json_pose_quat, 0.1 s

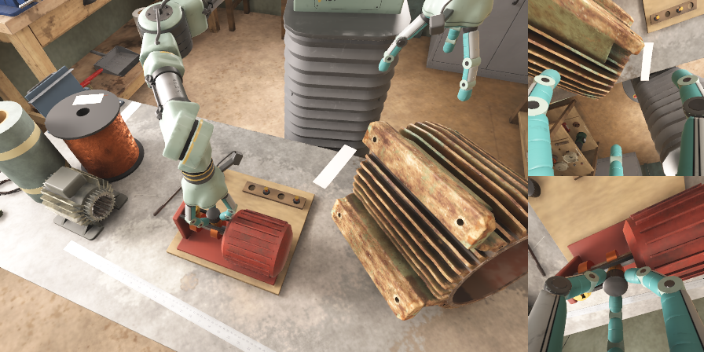R 625 -254 158, 0 0 -100, 91 42 0, 29, tips 0 -23 147, 19 10 147, -20 11 146. L 417 147 418, 0 0 -100, 0 -100 0, 142, tips 0 82 147, 71 -41 147, -71 -41 147. Camera 964 -51 768, -59 -14 -79, -16 99 -5
{"right": {"position": [0.625, -0.254, 0.158], "rotation": [0.000, -0.538, -0.843, 0.002], "gripper": 0.029, "thumb": [0.000, -0.023, 0.147], "index": [0.019, 0.010, 0.147], "middle": [-0.020, 0.011, 0.146]}, "left": {"position": [0.417, 0.147, 0.418], "rotation": [0.001, -1.000, 0.000, 0.000], "gripper": 0.142, "thumb": [0.000, 0.082, 0.147], "index": [0.071, -0.041, 0.147], "middle": [-0.071, -0.041, 0.147]}}

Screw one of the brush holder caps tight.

{"right": {"position": [0.625, -0.255, 0.160], "rotation": [0.001, -0.489, -0.872, 0.002], "gripper": 0.035, "thumb": [0.000, -0.025, 0.147], "index": [0.022, 0.012, 0.147], "middle": [-0.023, 0.013, 0.146]}, "left": {"rotation": [0.002, -1.000, 0.000, 0.001]}}
